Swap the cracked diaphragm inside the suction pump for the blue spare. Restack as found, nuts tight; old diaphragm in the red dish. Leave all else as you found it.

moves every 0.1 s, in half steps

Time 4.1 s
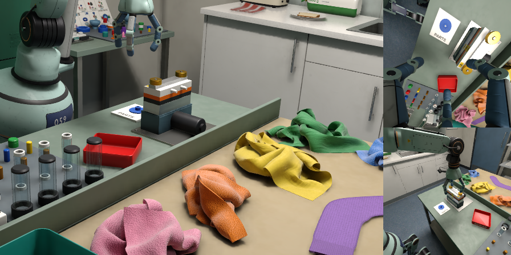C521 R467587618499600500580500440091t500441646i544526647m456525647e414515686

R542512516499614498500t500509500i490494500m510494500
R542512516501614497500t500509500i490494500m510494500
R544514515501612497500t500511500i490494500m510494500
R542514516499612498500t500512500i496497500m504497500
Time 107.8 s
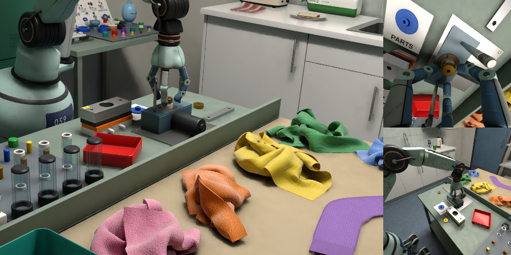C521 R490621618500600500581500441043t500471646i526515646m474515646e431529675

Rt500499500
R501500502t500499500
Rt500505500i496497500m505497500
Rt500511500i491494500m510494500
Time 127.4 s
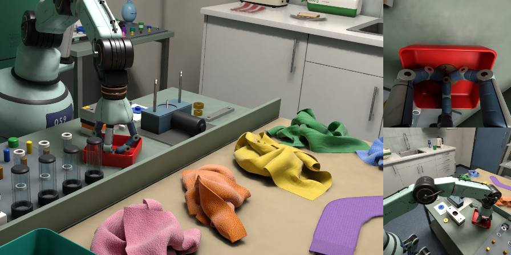C521 R461642564500600500581500441012t500484632i512506632m488505632e424560640

hold
Rt500502499i498499499m502499499
Rt500501500i499500500m501500500
R500500500501500502500t500498500i502501500m498501500
R500496500t500499500i501500500m499500500
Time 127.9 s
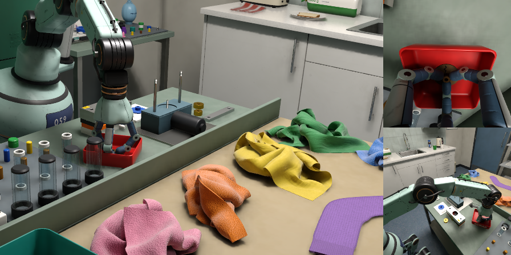C521 R461642563500600500581500441013t500484632i512507632m488506633e424560640

R500480500t500497499i502501499m498501499
R500462500t500496500i504502500m497502500
R500450500m497502500
R500446506t500499500i504502500m496503500
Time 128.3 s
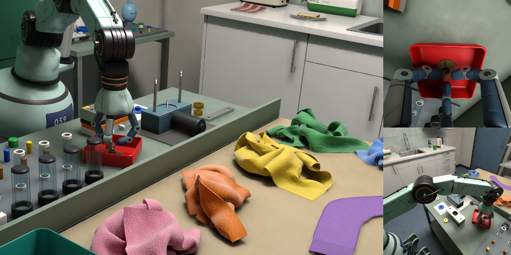C521 R461634563500600500581500442021t500480632i515508632m485508632e424558641

R503438525
R505430547i501501500m498502500
R508440572t500500501
R509454586
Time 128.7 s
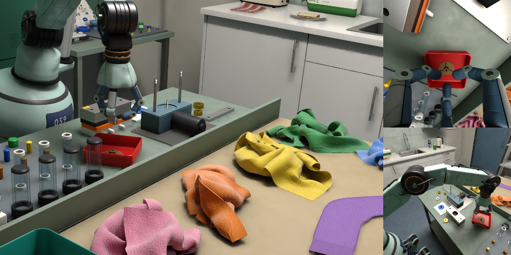C521 R462621573500600500581500441024t500480632i517510632m482510632e423545650

R509468597
R510478599
R510488601
R510494601
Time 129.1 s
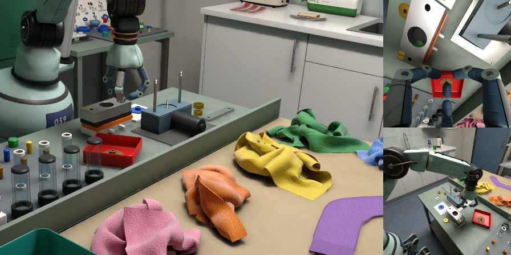C521 R464616595500600500581500441025t500480633i517510632m482510632e421528667

R510500601
R510506599
R510514599
R510518599
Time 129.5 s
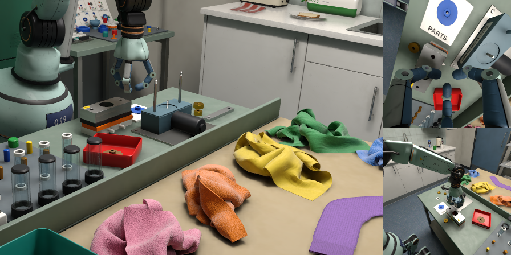C521 R466616614500600499581500441025t500480633i517510632m482510632e418519681

R511526598
R509536593
R508552584
R508560572
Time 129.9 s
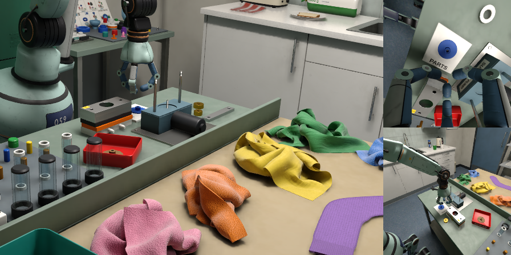C521 R467623635499600500581500441025t500480633i517510632m482510632e416515690

R505560547
R502550523
R500528506
R501508502
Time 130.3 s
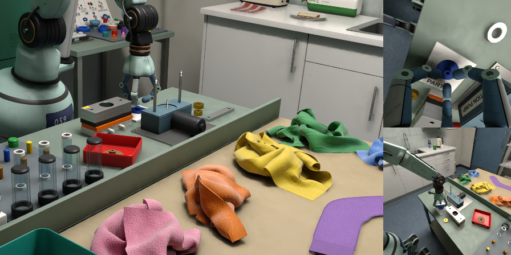C521 R468635644499600500581501441025t500480633i517510632m482510632e419516689

hold
hold
hold
R499516498499500498500
R501530497t500505500i496498501m504498501
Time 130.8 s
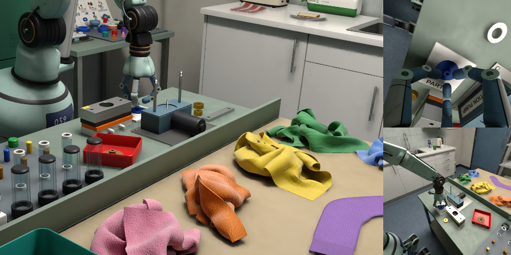C521 R468636644500600500581500441025t500480633i517510632m482510632e419517689

R502526499
R500514500t500505500i496498500m504498500
R498506501t500504500i495497500m505497500
R500502500t500504500i495497500m505497500
